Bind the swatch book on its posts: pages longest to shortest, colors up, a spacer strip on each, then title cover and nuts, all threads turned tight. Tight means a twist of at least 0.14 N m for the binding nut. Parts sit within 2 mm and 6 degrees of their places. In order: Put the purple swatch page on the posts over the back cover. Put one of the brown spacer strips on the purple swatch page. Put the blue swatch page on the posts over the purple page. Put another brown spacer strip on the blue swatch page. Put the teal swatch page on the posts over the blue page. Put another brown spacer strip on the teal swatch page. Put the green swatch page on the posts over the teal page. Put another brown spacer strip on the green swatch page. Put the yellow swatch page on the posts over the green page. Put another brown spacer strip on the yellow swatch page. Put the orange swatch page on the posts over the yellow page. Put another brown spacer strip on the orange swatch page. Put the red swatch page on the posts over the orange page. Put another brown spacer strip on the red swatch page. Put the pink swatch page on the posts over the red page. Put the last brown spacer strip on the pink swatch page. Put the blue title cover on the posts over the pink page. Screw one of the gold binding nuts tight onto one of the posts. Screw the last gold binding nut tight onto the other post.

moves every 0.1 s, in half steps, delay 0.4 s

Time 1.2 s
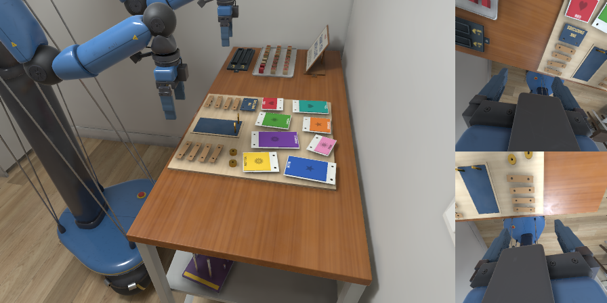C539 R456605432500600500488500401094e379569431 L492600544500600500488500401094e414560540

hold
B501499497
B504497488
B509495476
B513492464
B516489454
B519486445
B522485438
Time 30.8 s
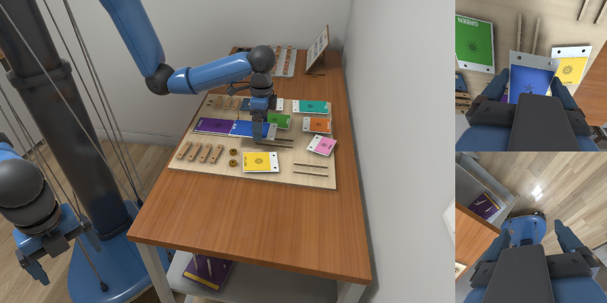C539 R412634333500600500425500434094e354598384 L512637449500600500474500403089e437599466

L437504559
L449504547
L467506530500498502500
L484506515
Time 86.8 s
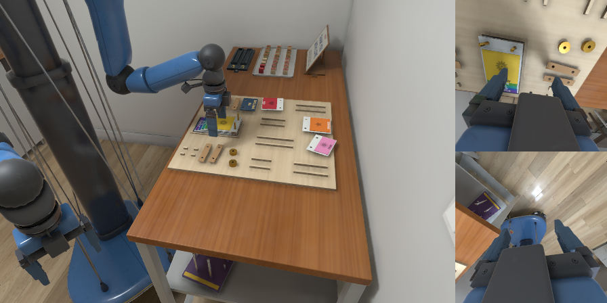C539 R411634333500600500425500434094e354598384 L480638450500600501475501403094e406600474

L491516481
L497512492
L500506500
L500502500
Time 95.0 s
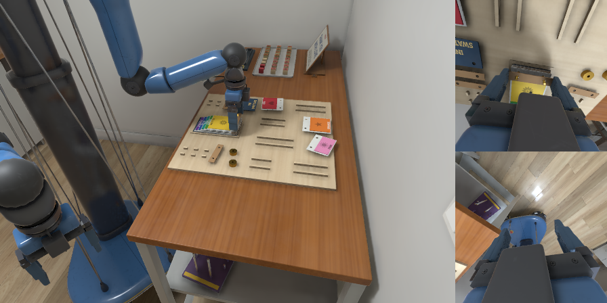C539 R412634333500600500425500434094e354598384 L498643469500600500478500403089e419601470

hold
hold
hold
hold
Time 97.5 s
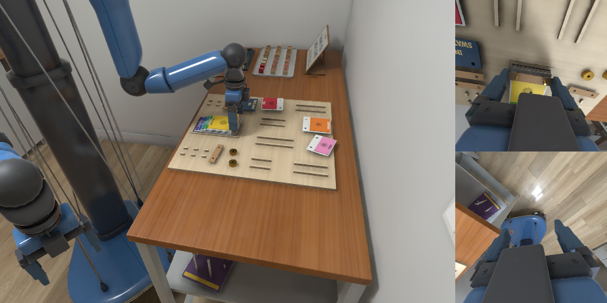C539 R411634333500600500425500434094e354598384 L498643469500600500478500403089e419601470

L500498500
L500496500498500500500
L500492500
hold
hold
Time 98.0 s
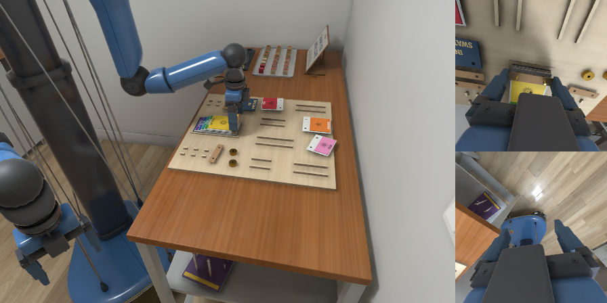C539 R411634333500600500425500434094e354598384 L498643469500600500478500403089e420601470

hold
L500498500
L500496500
L500496500
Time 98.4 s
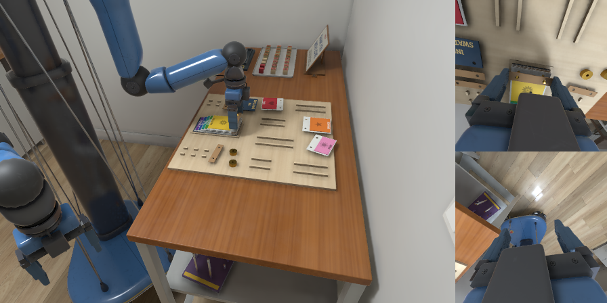C539 R411634333500600500425500434094e354598384 L498642469500600499478500403089e420601470

hold
L500502500
L500506500
L500508500
L500510500
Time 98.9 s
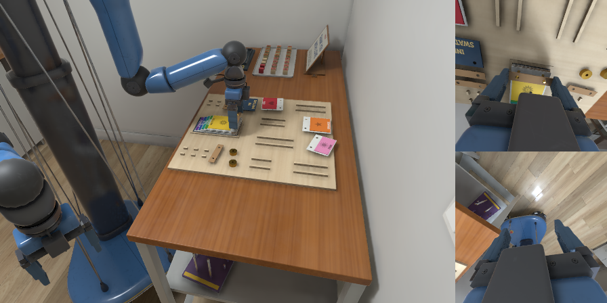C539 R412634333500600500425500434094e354598384 L498641469500600499478500403089e420601470

L500510500
L498508500
L498508500
L500510500
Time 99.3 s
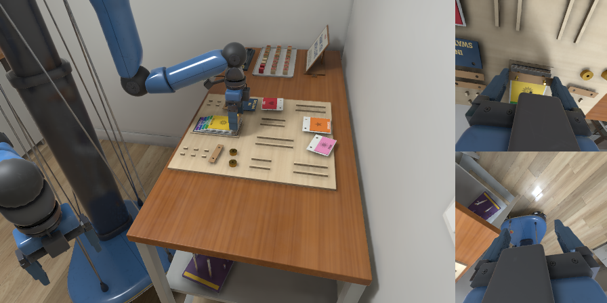C539 R412634333500600500425500434094e354598384 L498643469500600499478499403089e420601470

L500508500500500500510
hold
hold
hold
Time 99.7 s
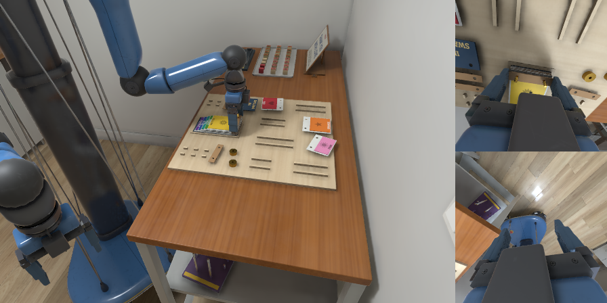C539 R411634333500600500425500434094e354598384 L498645469500600500478500403089e419601470

hold
hold
hold
hold
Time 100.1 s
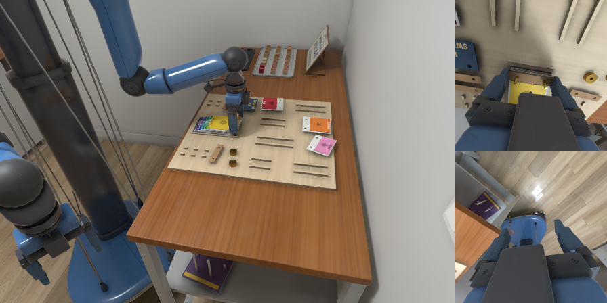C539 R412634333500600500425500434094e354598384 L498646469500600500478500403094e419601470

L500496500
L500490500
L500476500
L500466500
L508466501
L520470501
L544480499
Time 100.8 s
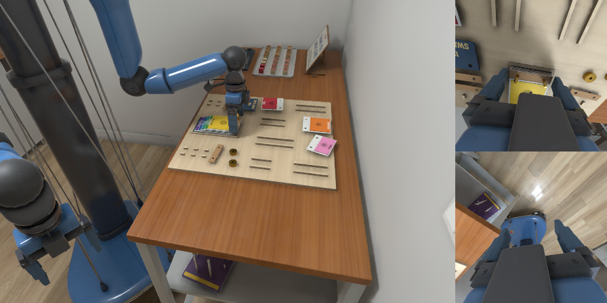C539 R412634333500600500425500434094e354598384 L498644469500600500478500403094e419601470

L565492499
L581498499
L591500499
L595500498502502500500
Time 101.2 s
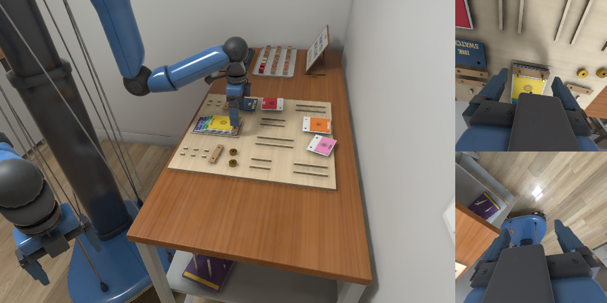C539 R411634333500600500425500434094e354598384 L501637469500600500478500403094e426601470

L593502499
L593504497
L593508499
L593512499
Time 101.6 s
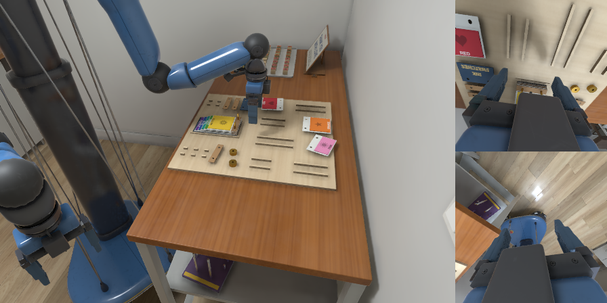C539 R412634333500600500425500434094e354598384 L519637469500600500477500403094e445597470

L593514499
L589516499500502498500
L581516499
L560514498
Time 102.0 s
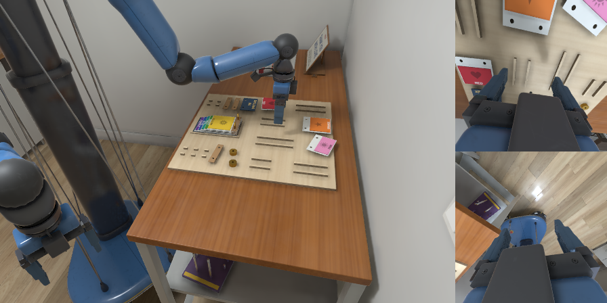C539 R411634333500600500425500434094e354598384 L540638469499600500477500403094e464589469

L538514500
L518512501
L506508501
L502504500
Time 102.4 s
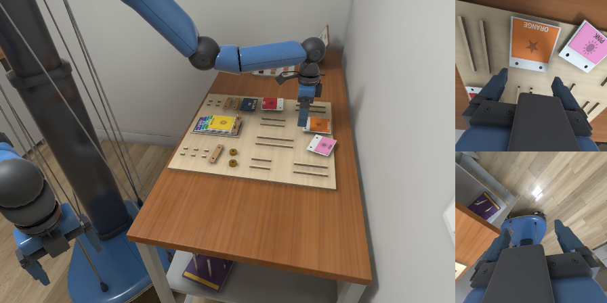C539 R412634333500600500425500434094e354598384 L559642469499600500476500403094e480577469

L500502500
hold
hold
hold
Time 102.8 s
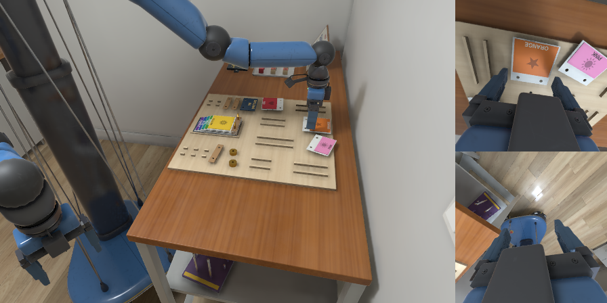C539 R412634333500600500425500434094e354598384 L562644469500600500476500403094e483574469

L500506500
L498514500
L498518500
L500520502500500500496
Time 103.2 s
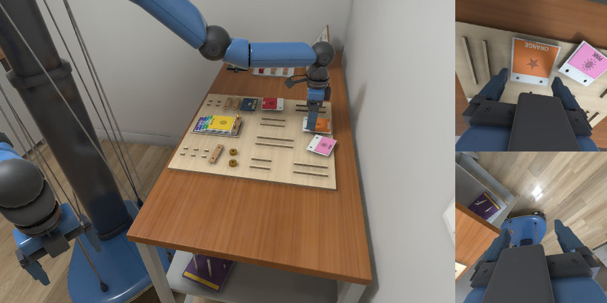C539 R412634333500600500425500434094e354598384 L563645469500600500476500403094e483574469

L500514502
L500506500
L500502500500500500496
L500500500500500500496
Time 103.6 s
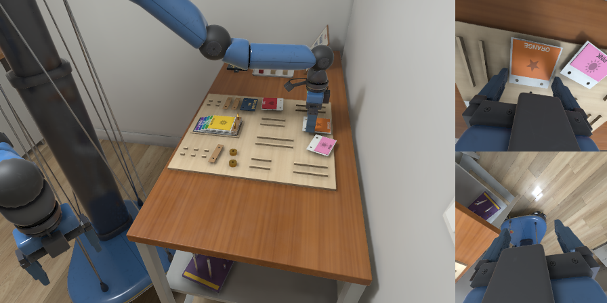C539 R412634333500600500425500434094e354598384 L562649469500600500476500403094e484573469

hold
L500500500500500500496
hold
hold
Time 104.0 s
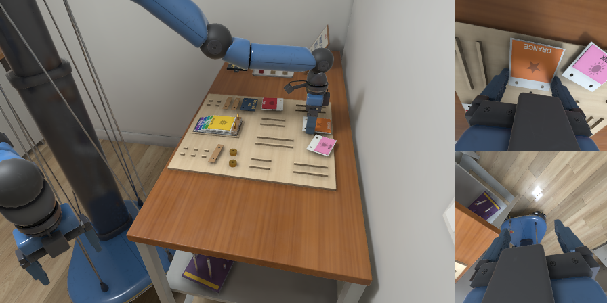C539 R411634333500600500425500434094e354598384 L562649469500600500476500403089e484573469

L500496500
L498488500498496500500
L490472500498486500500
L478460500500472500500
L460454501500450500500
L446456503500430500500
L436468503500418502500
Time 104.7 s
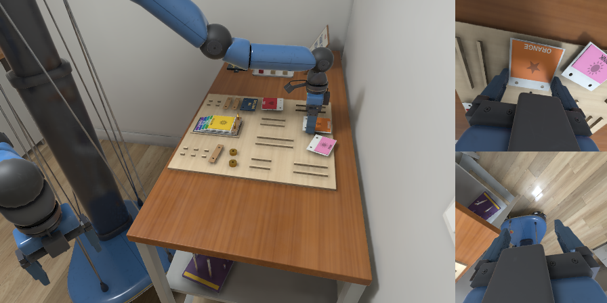C539 R412634333500600500425500434094e354598384 L562648469500600500478500402089e483575470

L433484501500412502500
L433494501500410500500
L432500503500410500500
L432502503500410502500
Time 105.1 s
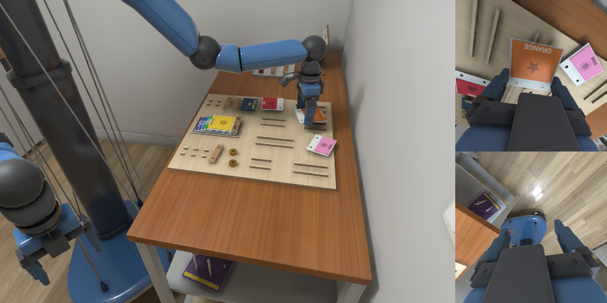C539 R412634333500600500425500434094e354598384 L553638469501600500521500402089e471585470

L434500503498410502500
L434500503500410500500
L434500503500412500500
L433500501500412500500
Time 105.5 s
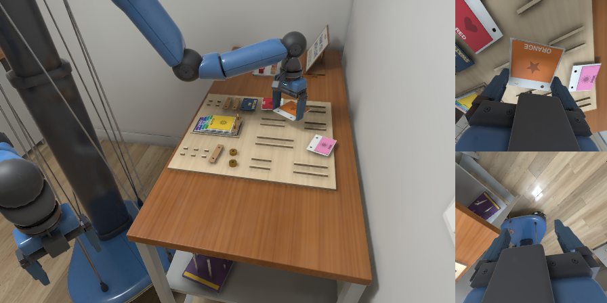C539 R412634333500600500425500434094e354598384 L538637469501600500578500437089e457593470

L433500501500410500500
L431500501500410502500
L432500503500410502500
L434500503500410500500
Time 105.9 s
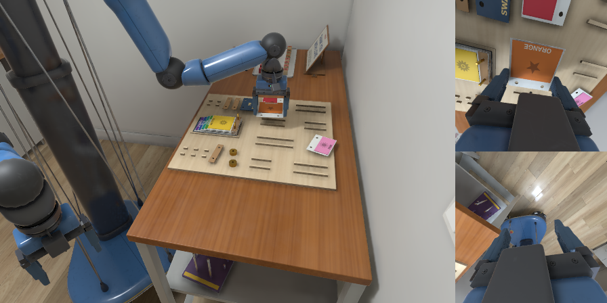C539 R412634333500600500425500434094e354598384 L523637470501600500600499500089e443598470

L436500503500412500500
L440502502500420500500
L447504501500430500500
L464506500500452500500
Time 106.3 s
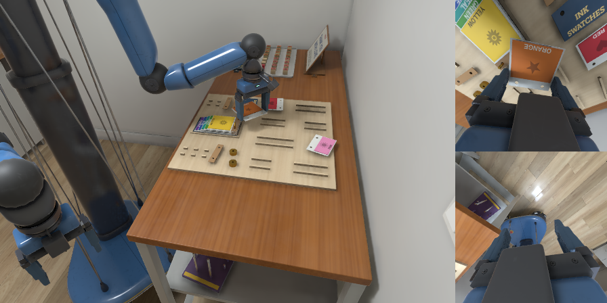C539 R412634333500600500425500434094e354598384 L508637470500600500577500563089e429600470

L480506501500472500500
L492506501500486502500
hold
hold
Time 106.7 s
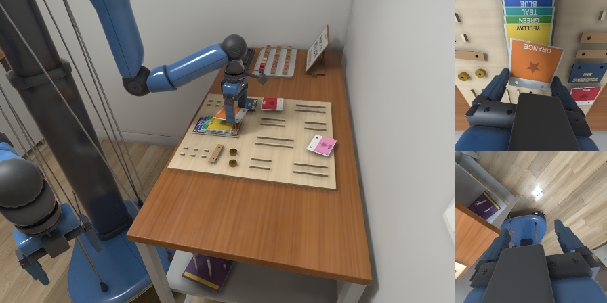C539 R411634333500600500425500434094e354598384 L496637470501600500531499595089e418601470

hold
hold
L500500500
L500504500
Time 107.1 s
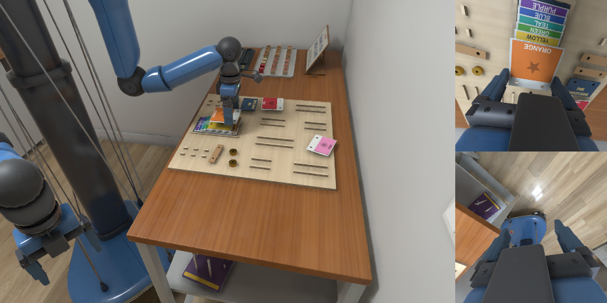C539 R412634333500600500425500434094e354598384 L494638470500600501522499598089e417601470

L500506500
L500508500
L500508500
L500508500
L500508500
L500508500
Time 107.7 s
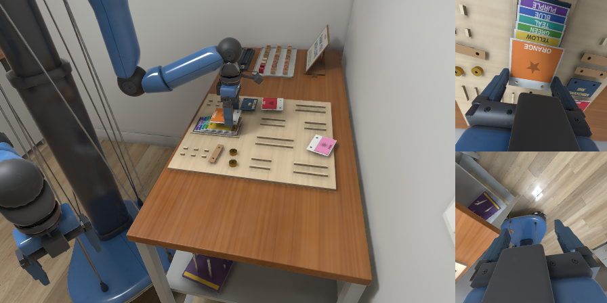C539 R412634333500600500425500434094e354598384 L494639470500600501522499597089e417601470

L500510500
L498510500
L498508500
L500508500
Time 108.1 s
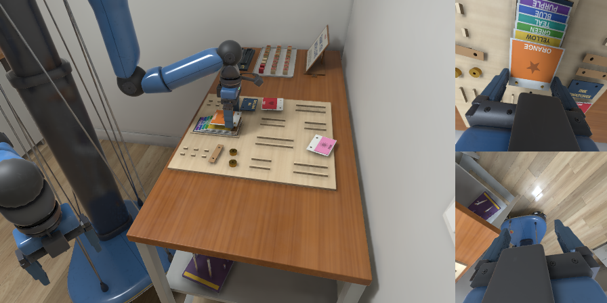C539 R411634333500600500425500434094e354598384 L494641470500600501522499597089e417601470

L500508500
L500508500
L500506500498500498510
hold
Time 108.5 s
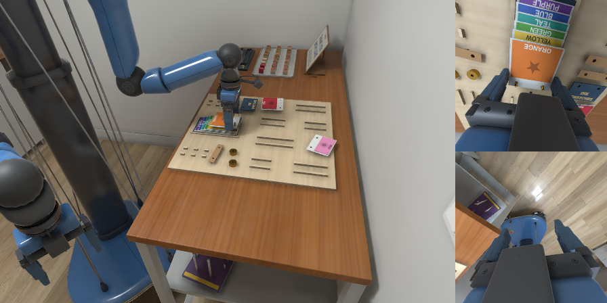C539 R412634333500600500425500434094e354598384 L494644470500600501522499597089e416601470

L500500500500500500500
hold
hold
hold
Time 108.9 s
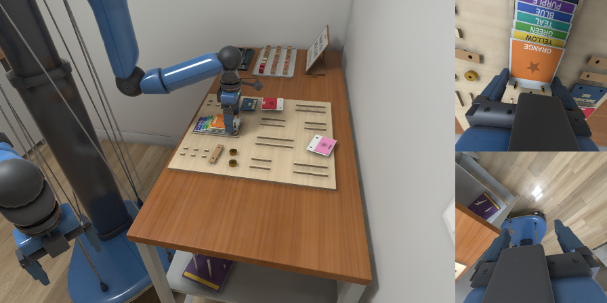C539 R412634333500600500425500434094e354598384 L494645470500600500522500597089e415601470

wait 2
L500496500
L500490500
L500478500
L500468502
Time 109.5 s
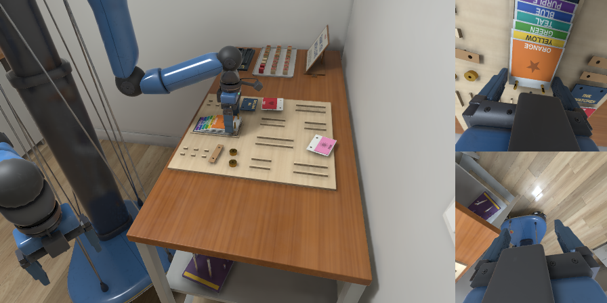C539 R412634333500600500425500434094e354598384 L494645470500600500522500597094e416601470

L498466511
L497472521
L496484539
L494492560500502500500
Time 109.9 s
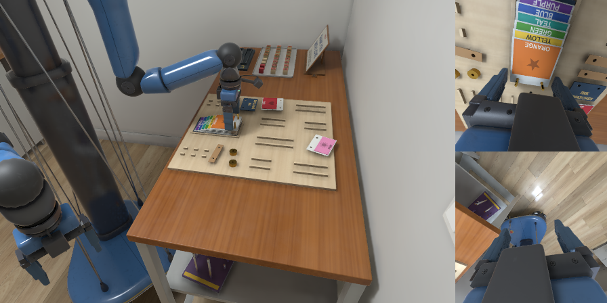C539 R412634333500600500425500434094e354598384 L494641470500600500522500597094e416601470

L492500574
L492504583
L492510586
L492514586
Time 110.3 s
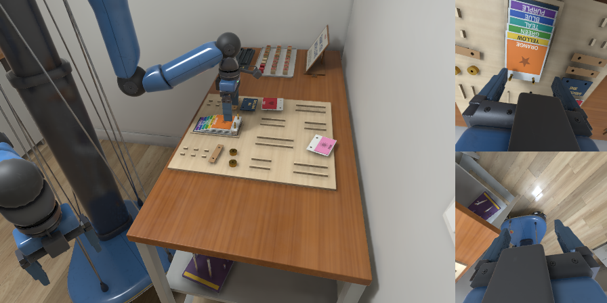C539 R411634333500600500425500434094e354598384 L493637478500600500523500597094e417601470

L492516583502502500500
L493518576
L495520558
L496518539
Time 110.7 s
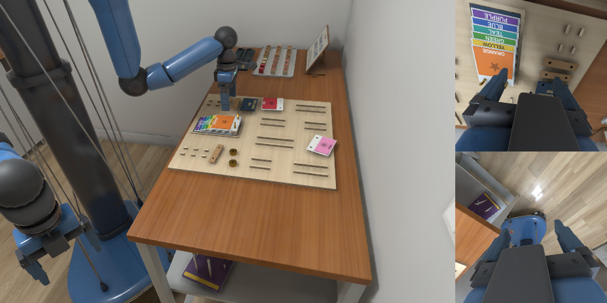C539 R411634333500600500425500434094e354598384 L491639497500600499523501597094e419601470

L499514520
L499512506
hold
L500502498
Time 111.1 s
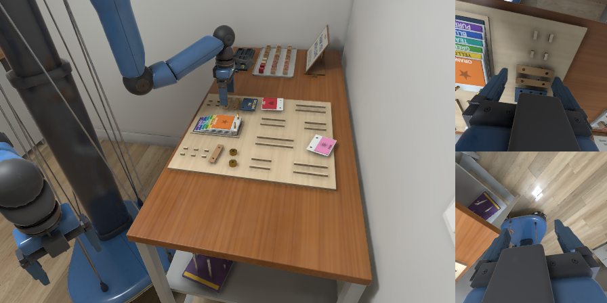C539 R412634333500600500425500434094e354598384 L490643510500600500524500597094e421601472

hold
hold
hold
L500508500
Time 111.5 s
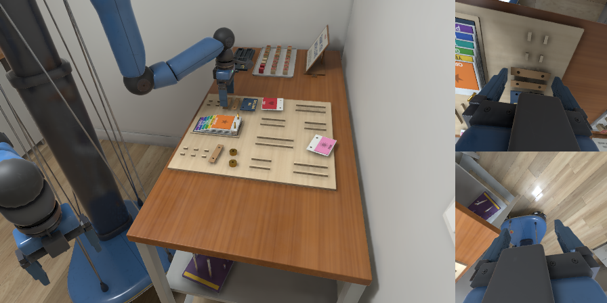C539 R411634333500600500425500434094e354598384 L490645511500600500524500597094e421601471

L500514500
L500518498
L500520500500500500496
L500514500
L500506500
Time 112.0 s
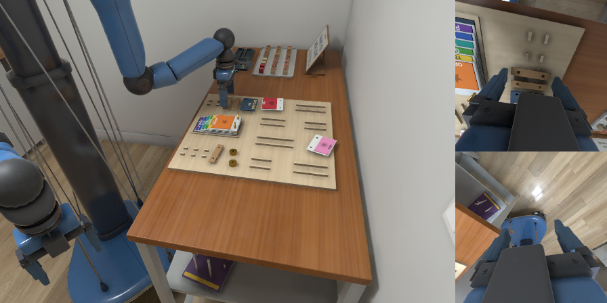C539 R411634333500600500425500434094e354598384 L490646511500600500524500597094e421601471

L500502500
L500500500500500500496
hold
L500500500500500500496
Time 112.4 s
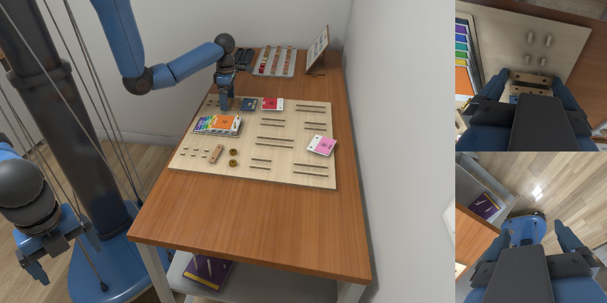C539 R412634333500600500425500434094e354598384 L490649510500600500524500597094e421601471

hold
L500500500500500500505
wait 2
L500496500
L500488498
L502472486
